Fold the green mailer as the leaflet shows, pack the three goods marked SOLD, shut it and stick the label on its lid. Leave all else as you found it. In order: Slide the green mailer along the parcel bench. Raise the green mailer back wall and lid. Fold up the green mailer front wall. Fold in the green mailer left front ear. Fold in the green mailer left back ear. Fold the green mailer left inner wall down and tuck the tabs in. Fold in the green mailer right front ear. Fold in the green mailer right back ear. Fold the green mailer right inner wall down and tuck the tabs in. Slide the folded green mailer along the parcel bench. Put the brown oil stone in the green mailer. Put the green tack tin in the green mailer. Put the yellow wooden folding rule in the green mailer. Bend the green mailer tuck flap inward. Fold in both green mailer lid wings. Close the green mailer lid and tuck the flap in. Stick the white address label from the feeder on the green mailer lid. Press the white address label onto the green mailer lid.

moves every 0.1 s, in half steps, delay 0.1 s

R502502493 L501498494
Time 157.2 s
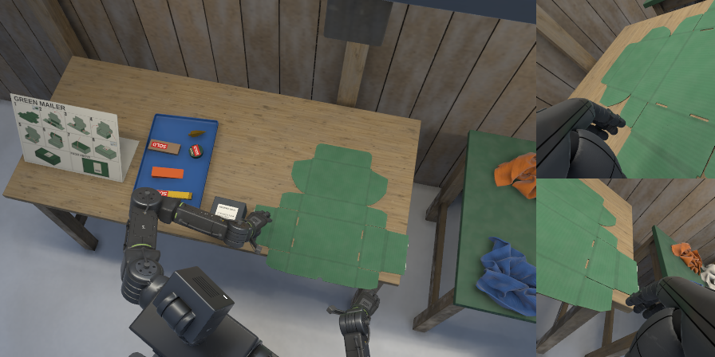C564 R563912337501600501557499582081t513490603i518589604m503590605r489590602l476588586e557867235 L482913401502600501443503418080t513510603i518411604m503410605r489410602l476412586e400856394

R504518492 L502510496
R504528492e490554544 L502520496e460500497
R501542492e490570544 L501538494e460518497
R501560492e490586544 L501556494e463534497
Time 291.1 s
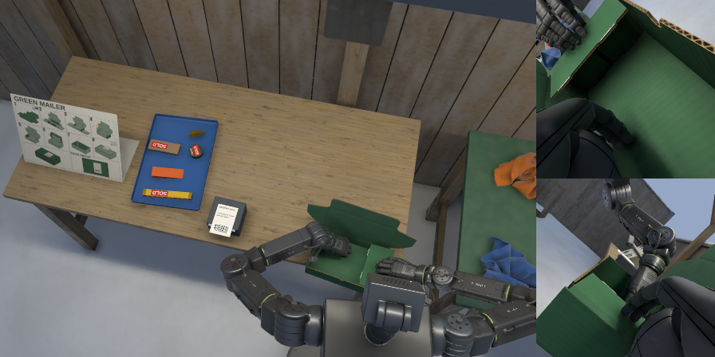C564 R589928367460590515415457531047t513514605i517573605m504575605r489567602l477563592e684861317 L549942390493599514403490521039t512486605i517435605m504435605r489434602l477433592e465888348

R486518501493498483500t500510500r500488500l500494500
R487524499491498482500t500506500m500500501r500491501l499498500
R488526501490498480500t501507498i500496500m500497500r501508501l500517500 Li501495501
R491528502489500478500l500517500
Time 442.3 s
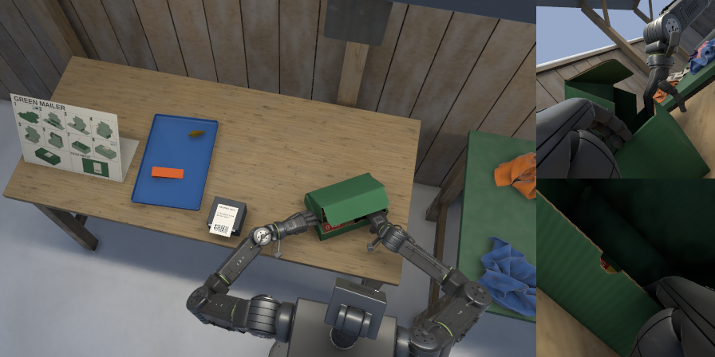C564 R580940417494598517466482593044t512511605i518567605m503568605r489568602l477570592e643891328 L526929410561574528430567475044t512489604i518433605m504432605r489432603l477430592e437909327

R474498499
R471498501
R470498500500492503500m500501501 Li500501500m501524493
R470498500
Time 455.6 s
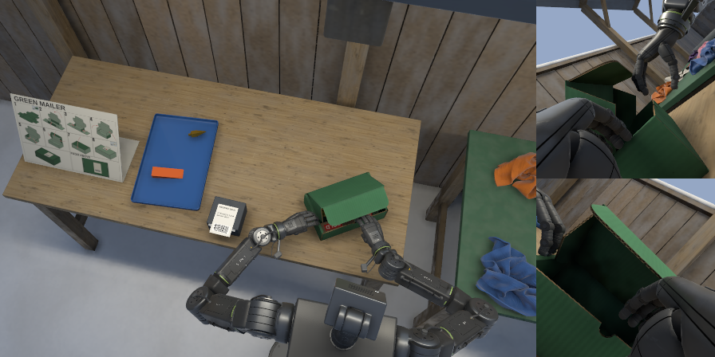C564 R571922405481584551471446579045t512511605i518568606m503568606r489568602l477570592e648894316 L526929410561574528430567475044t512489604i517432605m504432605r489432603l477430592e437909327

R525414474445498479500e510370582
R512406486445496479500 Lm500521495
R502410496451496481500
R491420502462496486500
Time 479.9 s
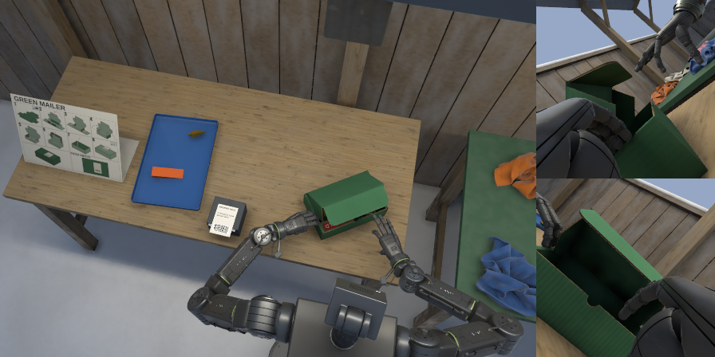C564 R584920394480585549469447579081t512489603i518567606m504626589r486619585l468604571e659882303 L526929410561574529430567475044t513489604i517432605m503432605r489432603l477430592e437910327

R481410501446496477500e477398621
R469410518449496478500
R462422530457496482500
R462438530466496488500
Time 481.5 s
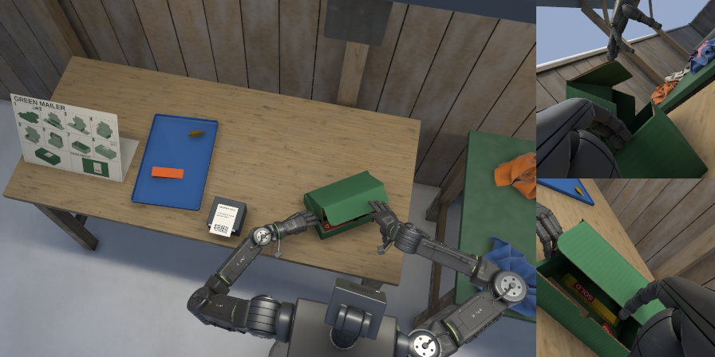C564 R580898398497600509462491592081t512489603i518567606m504626589r486619585l468604571e654857327 L526929410560574529430567475044t513489604i517432605m504432605r489432603l477430592e437910327

R446446532474460519500t500515501m500460509r503466512l507478516
R437448539472456523500r500483502
R429460542473454525500t500504500m500491500r500487501l501492503
R422474542473452525500t500504500m500489501r500489500l500491502
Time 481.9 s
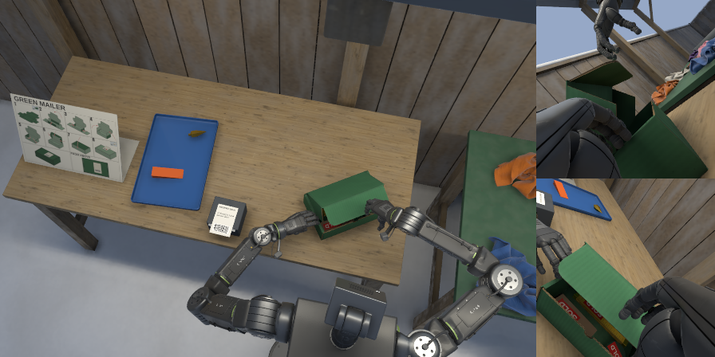C564 R574890404488599495448498586055t512505605i518567606m504579605r490579602l477580590e650854333 L526929410560574529430567475044t513489604i517432605m504432605r489432603l477430592e437910327

R410490539477450522500t500505499m500495500r500495500l500491501
R395502533478450521500t500500499m500495500r500497500
R389522522485454516500t500502500m500497500
R392536508489458513500t501503500i500498500m500497500
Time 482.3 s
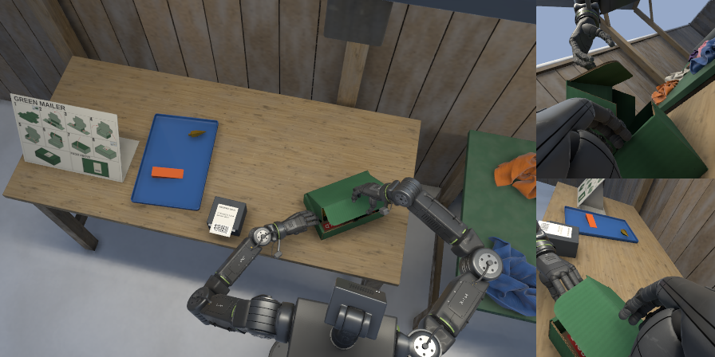C564 R564887415478595477431502573046t512510604i518567606m504570605r490569602l477570592e638856345 L526929410560574529430567475044t513489604i517432605m504432605r489432603l477430592e437910327

R413540487t500502500i500500499
R435532466501474504500i500501500
R450522452i500501500
R455510446
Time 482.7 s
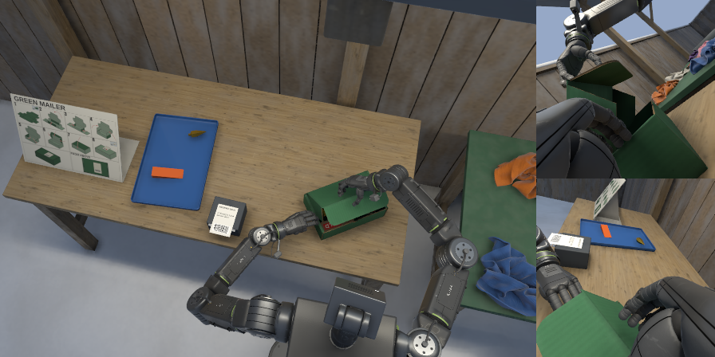C564 R556894423475591468425502566043t513511604i518567605m504568605r490568602l477569591e626861353 L526929411561574529430567475045t513489604i517432605m504431605r489432603l477430592e437910327

R454502444
hold
hold
hold
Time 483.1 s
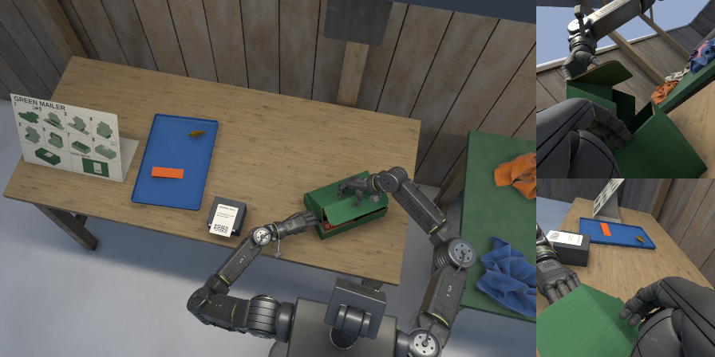C564 R556897423474591468425502566044t512511604i518567605m504568605r490568602l477569591e626863353 L526929410560574529430567475044t513489604i517432605m504431605r489432603l477430592e437910327

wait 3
R451486444 Lm500526493
hold
hold
R453490443508478501500
R454494444511480505500
R457498445514484509500e468520514
R460502445519488513500
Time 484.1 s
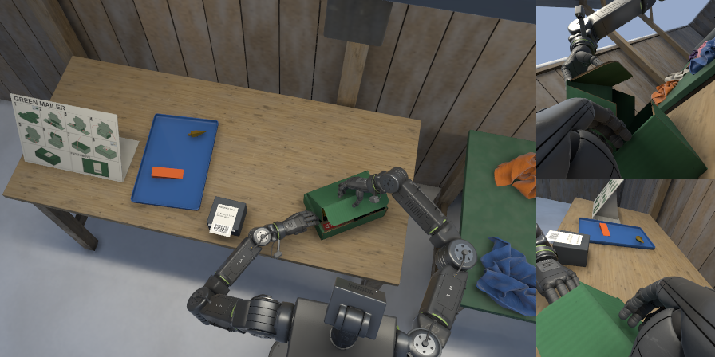C564 R556897423473591469425501566044t512511604i518567605m504568605r490568602l477569591e627863352 L526929410561574528430567475044t513489604i517432605m504431605r489432603l477430592e437910327

R461504447523492518500
R461508447526492518500
R462508451525492517500
R461510454522490516500
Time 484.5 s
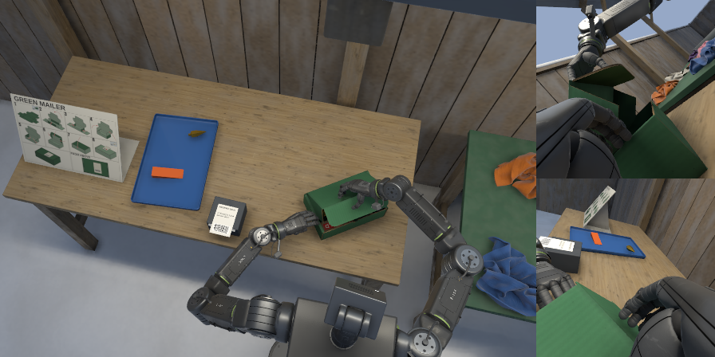C564 R556900422464591479429488569045t513510604i518567605m504568605r490568602l477569591e632867349 L526929410561574528430567475044t513489604i517432605m503431605r489432603l477430592e437910327

R462510458521490515500t500502500
R463510460519490513500
R463510460520490510500t500503500
R464510462519490509500t500504500
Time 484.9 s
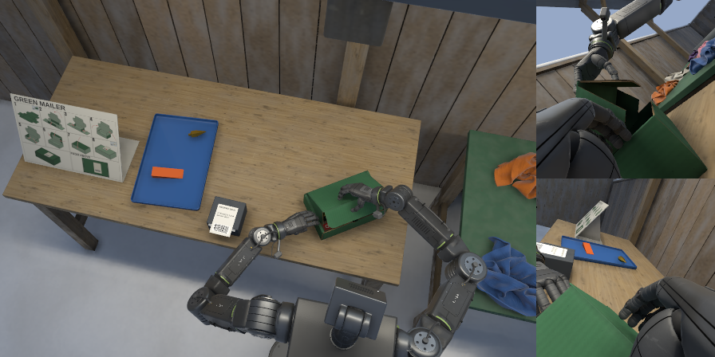C564 R556903422457589489432476569046t513509604i518567605m504568605r490568602l477569591e636872345 L526929410560574529430567475044t513489604i517432605m503432605r489432603l477430592e437910327

R466510463520488507500t500505500
R467512462520488507500
R469514461523488508500t499506500
R469512461524490509500
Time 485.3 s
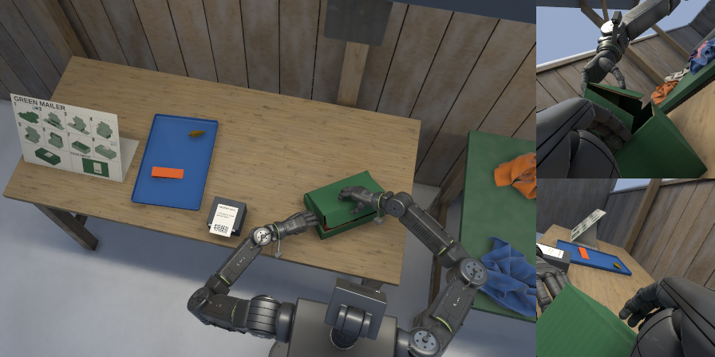C564 R556907422453588497434467567046t514508604i518567605m504568605r490568602l477569591e637877342 L526929410560574529430567475044t513489604i517432605m503432605r489432603l477430592e437910327

R472512461525492511500t498507500
R474512462527492513500
R476512463529494516500
R477510465530494518500t498507500
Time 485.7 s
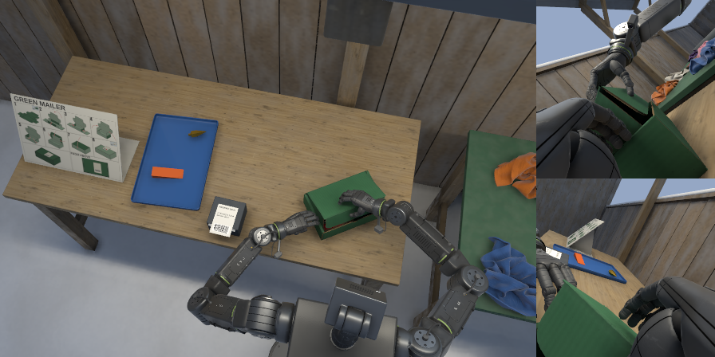C564 R557912421449586507436457563045t513510605i518567605m504568605r490568602l477569591e639883337 L526929410560574529430567475044t513489604i517432605m503432605r489432603l477430592e437910327

R477510465531496519500
R477506465530496520500
R478506467530498520500t498505500
R480502470527498520500
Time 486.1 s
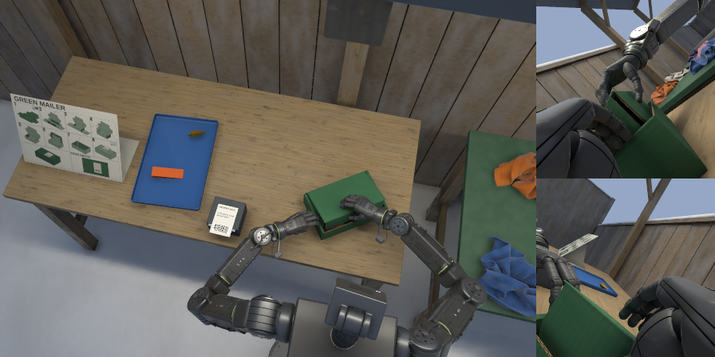C564 R558916419441578519441442556042t513512605i518567605m504568605r490568602l477569591e639893330 L526929410560574529430567475044t513489604i517432605m503432605r489432603l477430592e437910327

R481496474522496513500
Rt498501500e451532518
hold
Rt499500500
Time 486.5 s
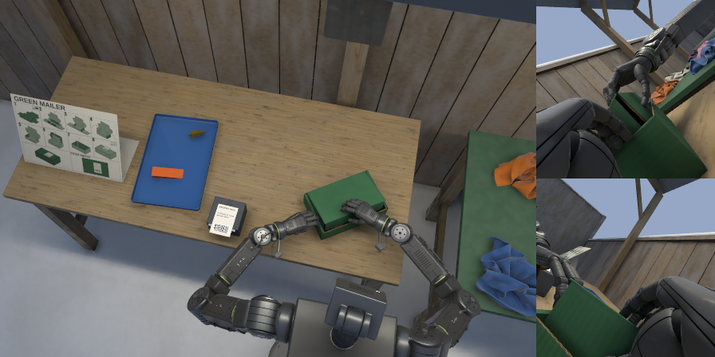C564 R558918417436571528447432551040t512515605i518567605m504568605r490568602l477569591e637901324 L526929410560574529430567475044t513489604i517432605m503432605r489432603l477430592e437910327

Rt499499499
Rt499498499
R478478484500494497500t499494500i500504500m500504500r500504500l500504500
R477478485496492488500t499487500i500510500m500510500r500510500l500509499
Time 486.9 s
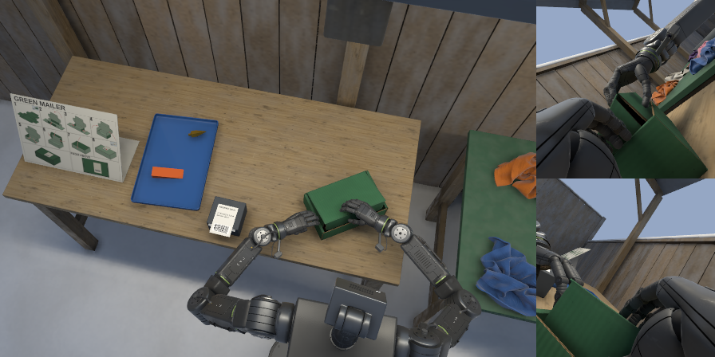C564 R558919417435571528447432550042t512513604i518567605m504568605r490568602l477569591e637901324 L526929410560574529430567475044t513489604i517432605m503432605r489432603l477430592e437910327

R478478484490490480500t499480499i500515500m500514500r500514500l500512497
R480480483488488474500t499481498m500511500r500512500l500509497
R485482479487488472500 L498514494
R488486477488488474500t500494500 L498508494
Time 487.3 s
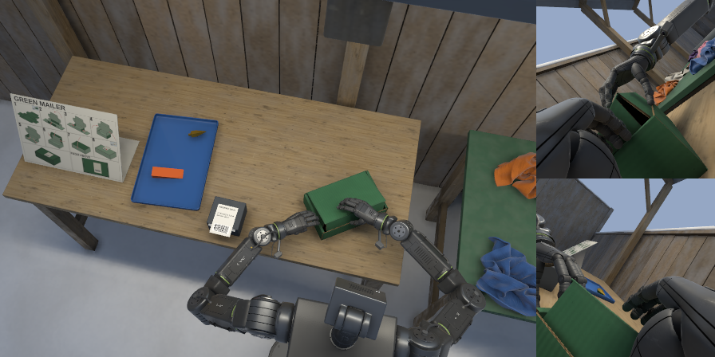C564 R558918417441578522440440553072t512497604i518582606m504581606r490581603l477581589e640894328 L526929410560574528430567475044t513489604i517432605m503432605r489432603l477430592e437910327

R487490475492488476500t501503501 L496500495
R486496471497490480500t501506502 L492492493m501524494
R484502467504490482500t501505501 L486482488m501522494
R484508465508490484500 L475470483m500507498
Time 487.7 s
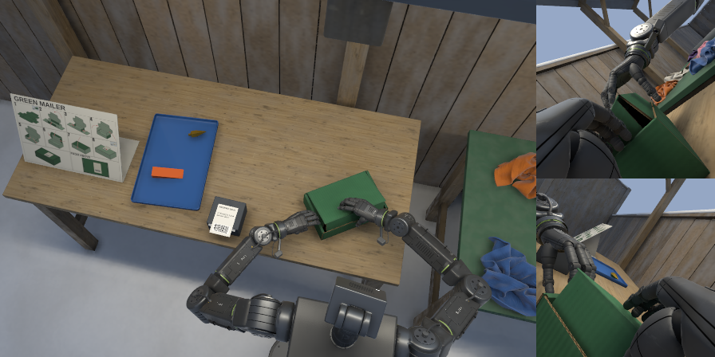C564 R560919417452586515432452555077t512493604i518583606m504582605r490584602l477583588e642887332 L527928411560575528429566475039t513489604i517432605m504442604r489432603l477430592e436909327

R484514462510488483500m499500500 L465456476m499487504
R486518463511490482500 L456450468m499482505
R482518466510490483500i499498500m499499500 L453452463m500484503
R480514470509492486500 L454460464m500490501
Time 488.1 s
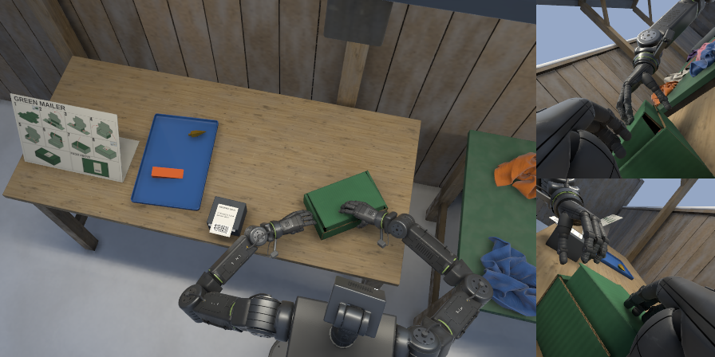C564 R562924416460590517426457552076t513495604i518585605m503584605r490584602l477583588e643886331 L522922408559576527429565474039t513489604i517432605m503442604r489432603l477430592e430904326

R479510471506494491500i499497500m500498500 L463472473
R478508474504496495500m500497500 L475486483
R477506475i500497501
R478500477502496499500m500496500
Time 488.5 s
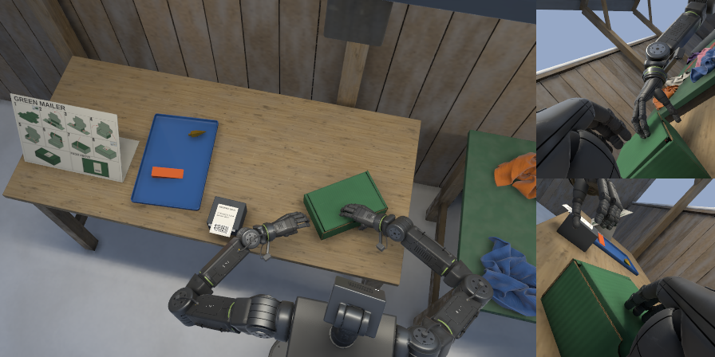C564 R563928415466592520423460550076t513495604i517583605m503585605r490584602l477583588e643886331 L517916404559576527428565474043t513489604i517432605m503433605r489432603l477430592e425898322

L491504494
hold
Rm500496501
hold
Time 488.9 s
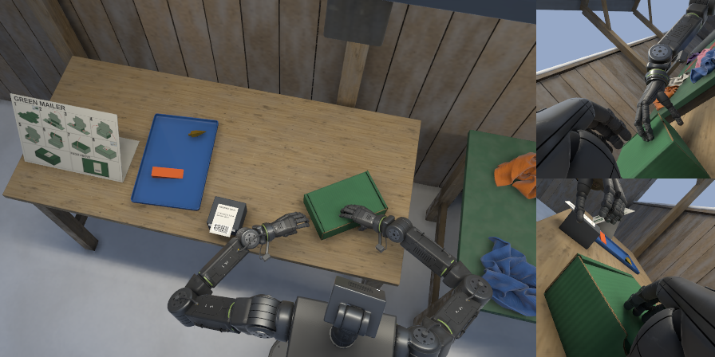C564 R563929415467592521422461549076t513495604i517583605m503585605r490584602l477583588e643887331 L516916404559576527428565474044t513489604i517432605m503433605r489432603l477430592e425897322

Rm500495501
hold
R475486476t500502500i500497500r500498500 L493504490t500497500i500503500m500503500r500503500l500503500
R477480475t500504501i500498501m500498501l500499501 L494506472500498497500t500495500i500505500m500505500r500505500l500505500
R477468475t500511501i500495501m500496500r500498500 L495510449501500494500t500495500r500505500e529536506
R479454471t500519501i500490501m500494500 L497514428500500493500t500496500i500504500m500505500r500506500l500505500e526538491
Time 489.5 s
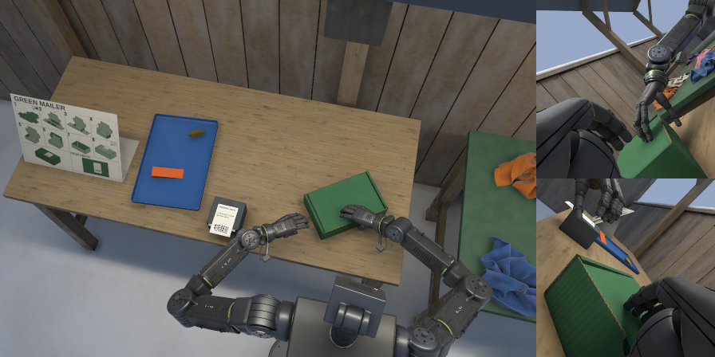C564 R563929415467592521422461549072t513498605i517582606m503583606r490582602l476583589e643887331 L517916402560576527429565474037t513486604i517435605m503436605r489436603l477434592e424897321

R482438466t501521500i500489501m500494500 L497516418498502494500t500497500i500504500m500504500l500505500e524536485
R498422450503496508500t500492499i500504499m500501500 L498522412498502494500t500497500i500504500
R516414431508498514500 L498524410495504494500t500498500i500500501m501500500
R527422405516500525500m500503500 L500526408495504494500t501491499i500503500m500502500
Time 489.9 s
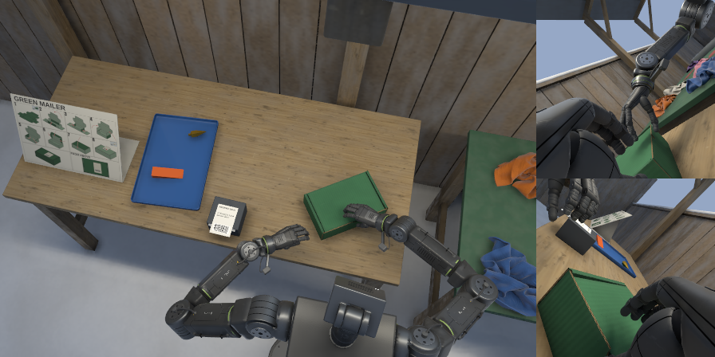C564 R564921413466591522423459549056t513509606i517576606m503579606r490582602l477581589e645884330 L518916391563573527431568476029t513482604i517440605m503440605r489440603l477439592e424899312

R528444385522502533500 L500524408495504494500t500501500i500499500m499500500
R518480370527502540500 L500524408495504494500t500494499i500504499m500503500
R509512360529504543500 L500524408495504494500t499503501i500501500m500500501
R503530356527506537500 L500524408495504494500i500501500m501500500
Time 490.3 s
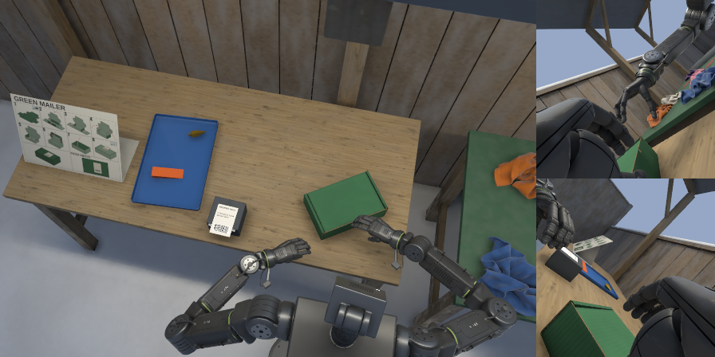C564 R570913397450580533433440544070t513498605i517581605m503581605r490582602l477581589e655884313 L519917379566570526433571478023t513478604i517442605m503442605r489441603l477439592e424900302

R505538355522508531500 L500522408495504494500t500503501m500499500
R513540356515510521500 L501520410495504494500
R523542362509510513500 L502518412495504494500
R530542369502510506500 L502516414497504492500
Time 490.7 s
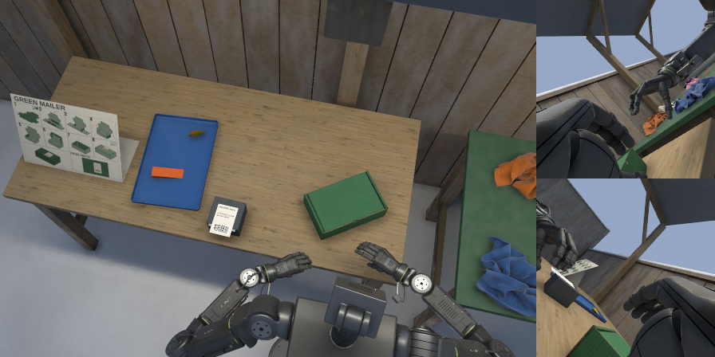C564 R570917375440566544445425538070t513498605i517581605m503581605r490582602l477581589e654897285 L520919367569568525435573479026t513480605i517442605m504441605r489441603l477439592e426900290

R532544368495508504500e473504399 L502516414497506492500
R520542344495506504500e465488384 L501514417500506493500
R504538323496506505500e447480367 L502514422500506493500
R495532348e454484400 L502510442
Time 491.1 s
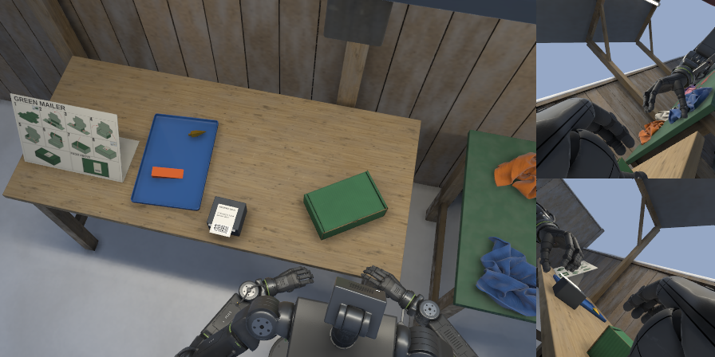C564 R574921355440565547448424539070t513498605i517581605m503581605r490582602l477581589e648897259 L521920356572566523437575480026t513480605i517442605m504441605r489441603l477439592e430898278

R493524396e478494459
R495518446495500504500e506508515 L497506482
R498514474e522518543
Re529522553
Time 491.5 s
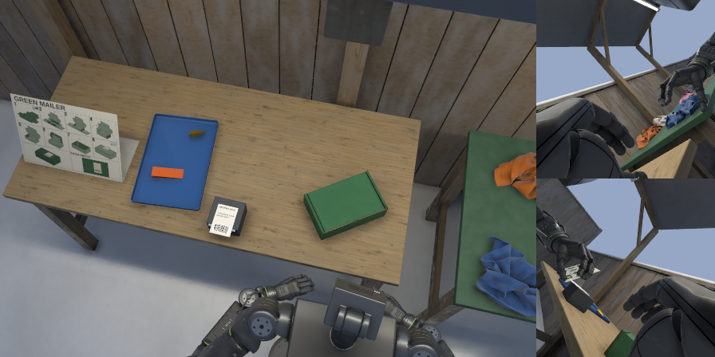C564 R574923341441565548450424541070t513498605i517581605m503581605r490582602l477581589e639892240 L522920351573565522438576481026t513480605i517442605m504441605r489441603l477439592e432897272

hold
R501504487501500502500 B500501500
B499507500
B498515499
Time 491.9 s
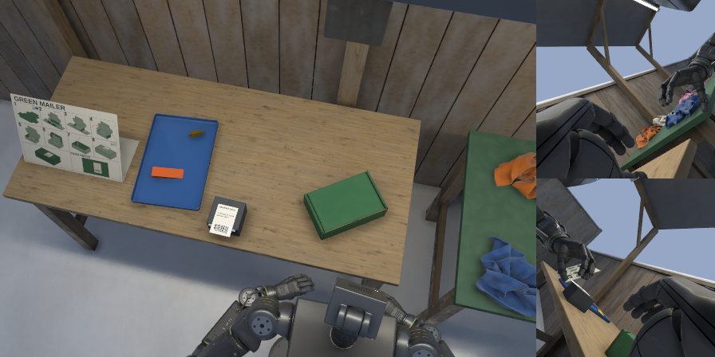C564 R574924341440565548450424541070t513498605i517581605m503581605r490582602l477581589e639892239 L522920351573565522438576481026t513480605i517442605m504441605r489441603l477439592e432897272

B498524498
B497532498
R496504491 B496540498
B495546498
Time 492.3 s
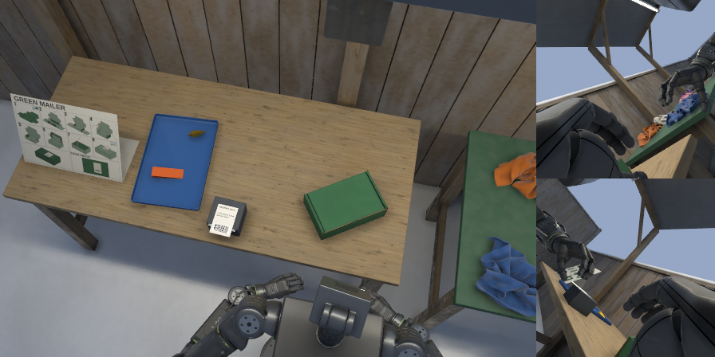C564 R563924342441564548450424541070t513498605i517581605m503581605r490582602l477581589e629892239 L511920352573565522438576481026t513480605i517442605m504441605r489441603l477439592e422897273

B495552497
R499504488 B494558496
B494563496
R498502494 B493566497
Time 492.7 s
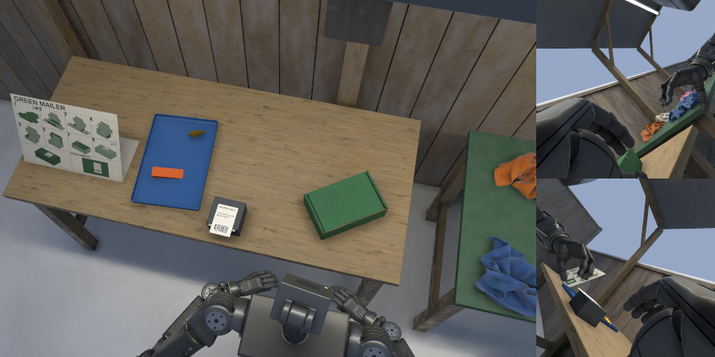C564 R541924343441564549451423542070t513498605i517581605m503581605r490582602l477581589e607892241 L489920353573565521438576482026t513480605i517442605m504441605r489441603l477439592e400897276

R496502508502500499500 B493570495
B493572495
L500502490 B493572495
B492571496
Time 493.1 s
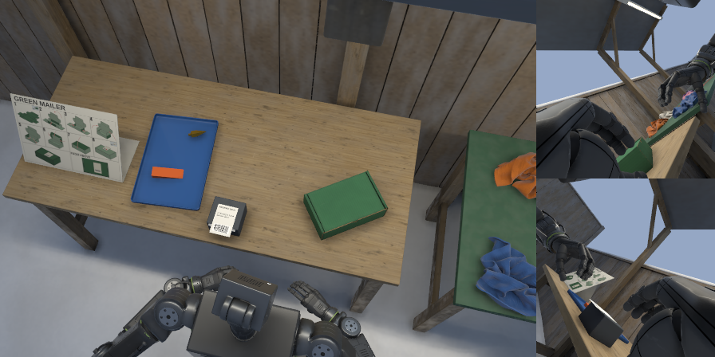C564 R509923346443565550450424542070t513498605i517581605m503581605r490582602l477581589e578893244 L457921357574564520439577483026t513480605i517442605m504441605r489441603l477439592e371898283

R527506500 L524502502 B492570496
L528504511 B493567496
L525504514 B494563496
L516502508500498503500 B495559497
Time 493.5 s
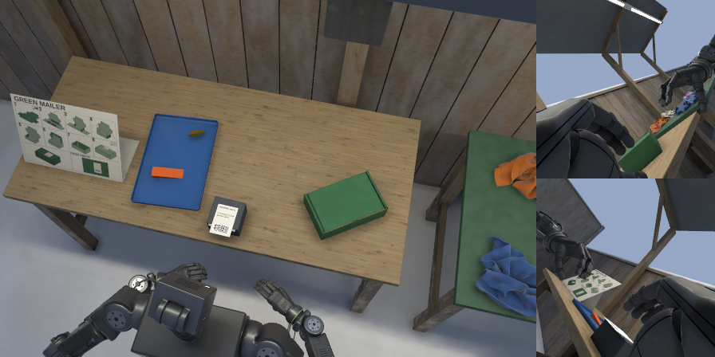C564 R482923349443564551452423542070t513498605i517581605m503581605r490582602l477581589e547894247 L430920361575564519438577484026t513480605i517442605m504441605r489441603l477439592e340900294

R504502495 B495554497
L498500491 B495549497
B495542498
B495534499
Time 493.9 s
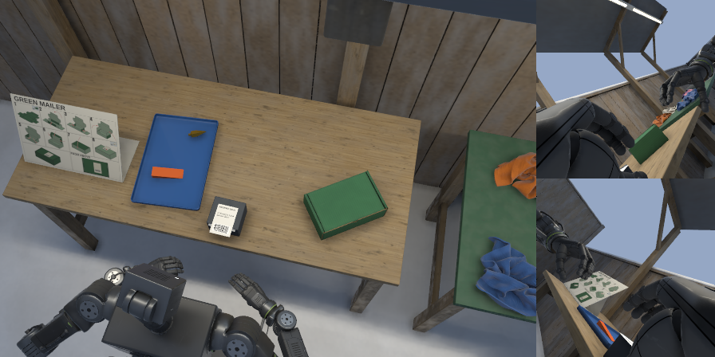C564 R461923352443564551452423543070t513498605i517581605m503581605r490582602l477581589e524894250 L409920365574564519438577484026t513480605i517442605m504441605r489441603l477439592e316899298

B497526498
B498518498
R506504498 B499509498
hold
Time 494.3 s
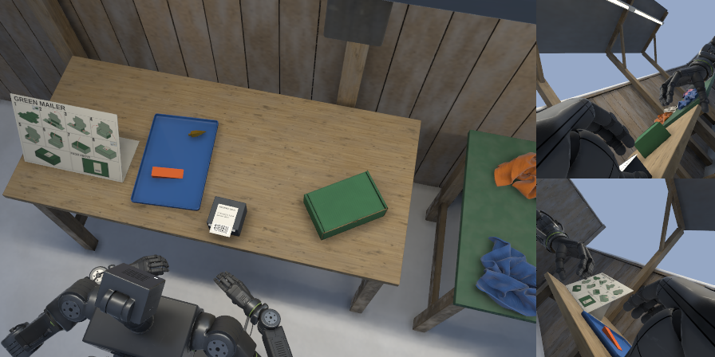C564 R451923354443564552452423543070t513498605i517581605m503581605r490582602l477581589e512894252 L399920366574564519438576484026t513480605i517442605m504441605r489441603l477439592e304900301

hold
hold
hold
hold
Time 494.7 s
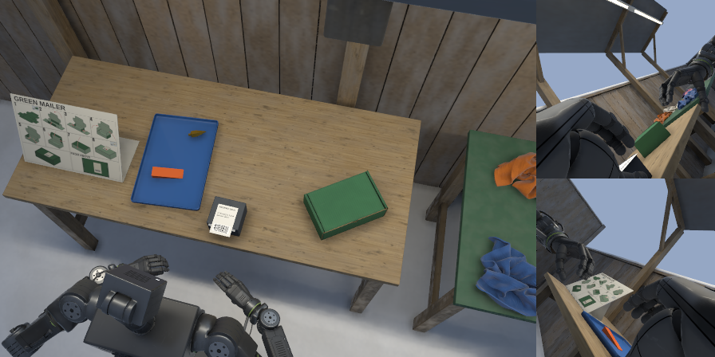C564 R451923354443564552452423543070t513498605i517581605m503581605r490582602l477581589e512894253 L399920367574565519437576484026t513480605i517442605m504441605r489441603l477439592e303900301

R502502493
R504502495500500500500
hold
hold
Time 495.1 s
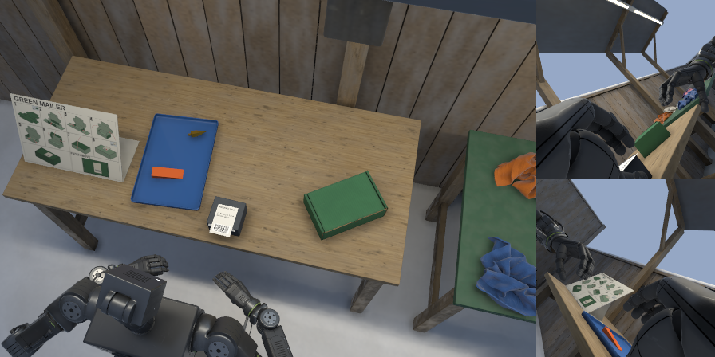C564 R451923354443564552452423543070t513498605i517581605m503581605r490582602l477581589e512894253 L399920366574564519438576484026t513480605i517442605m504441605r489441603l477439592e304900300

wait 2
Rm500499500 L503498498
Rt500498500i499502500m500488498r500494500l500499500
Rt500495499i497505499m501467485r500471493l502484503 L503500498
Rt500493499i496507499m501461469r501455473l505461494
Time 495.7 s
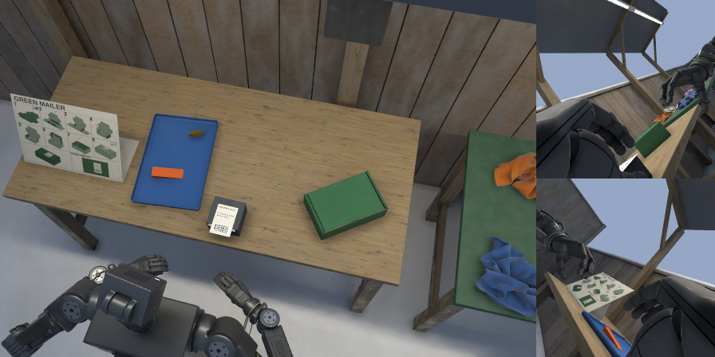C564 R451923354444565552452424543070t513498605i517582605m503578605r490580602l477580590e513894253 L399920366574564519438576484026t513480605i517442605m504441605r489441603l477439592e303900301

Rt500493499m502471461r502462459l505455471
Ri498503499m501487472r501482465l502472459 L502502496
Rr501496482l500494468
Rl499502487
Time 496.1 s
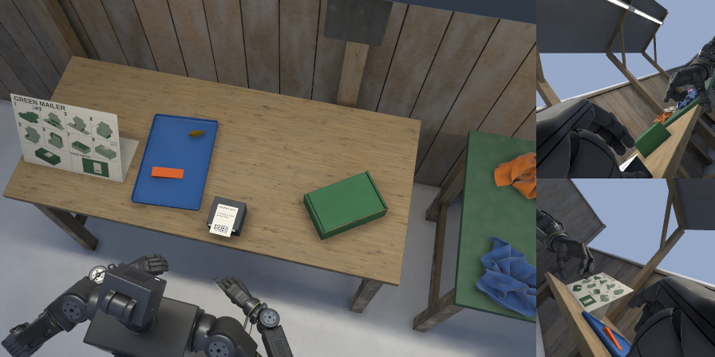C564 R451923354444565552452424543060t513490603i513589604m505537566r491534564l482531566e513894253 L399920366574564519438576484026t513480605i517442605m504441605r489441603l477439592e303900301

Rm500500499r500500498l501500498
Rr500500496l501500497
hold
Rr500500498l500500498
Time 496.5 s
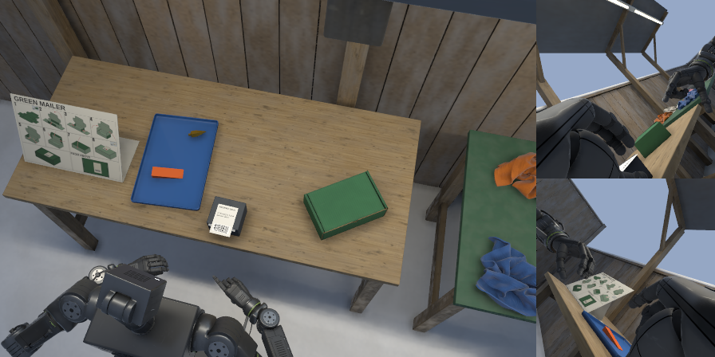C564 R451923354444565552452424543061t513489603i513589604m505537563r491534557l482533551e513894253 L399920366574564519438576484026t513480605i517442605m504441605r489441603l477439592e303900301

Rr500500499
hold
hold
hold
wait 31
